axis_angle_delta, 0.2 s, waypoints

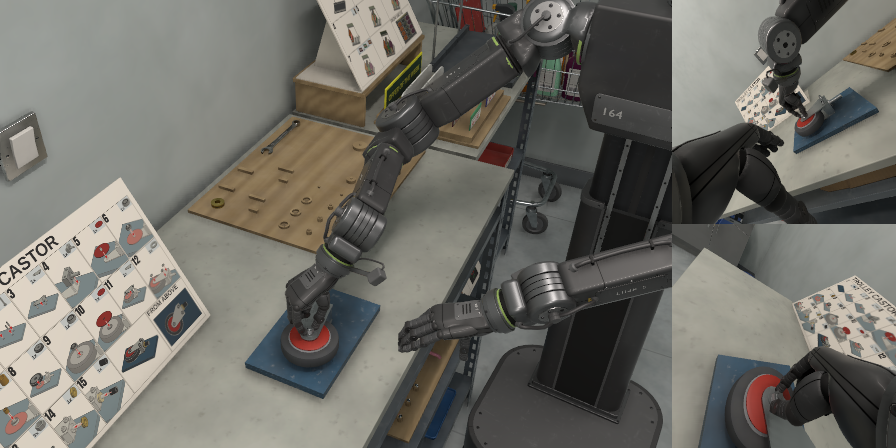R 619 -380 71, 0 -1 -100, 84 -54 0, 3, tips 12 28 104, 15 49 106, 5 38 59, -8 34 52, -18 34 48. L 589 -168 116, 12 -27 -96, -41 87 -29, 81, tips 13 10 103, 18 -89 104, 3 -90 105, -11 -90 102, -24 -88 86. Base. Camera 1316 101 938, -68 -41 -61, -52 85 0

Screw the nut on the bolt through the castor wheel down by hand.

right position: -0.1 0.0 0.1; rotation: -0.67 -0.40 -0.62 0.2; gripper: 0.7; thumb: -0.7 -0.2 0.0; index: 0.6 0.2 0.0; middle: 0.0 0.0 -0.1; ring: 0.0 0.0 0.0; little: 0.0 0.0 0.0
left position: -0.1 0.0 0.0
base: 0.0 0.0 0.0
